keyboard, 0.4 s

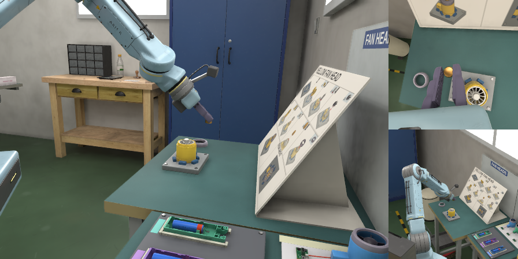R 42 176 761, 70 71 5, 7 1 -100, 17. Base. Camera 298, 1 27 96, 100 -3 0

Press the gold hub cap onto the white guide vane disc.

> a49 f16 s38 q5 x8
